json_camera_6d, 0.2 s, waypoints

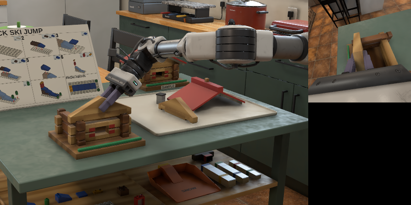R -152 9 1467, -65 74 -19, -53 -26 81, 21. Base. Camera 545, 2 -96 -28
{"arm": {"position": [-0.152, 0.009, 1.467], "rotation": [-0.544, -0.625, -0.560, -0.534, -0.256, 0.806], "gripper": 0.021}, "base": [0.000, 0.000, 0.000]}

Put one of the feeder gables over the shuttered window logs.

{"arm": {"position": [-0.152, 0.013, 1.468], "rotation": [-0.544, -0.625, -0.560, -0.534, -0.256, 0.805], "gripper": 0.000}, "base": [0.000, 0.000, 0.000]}
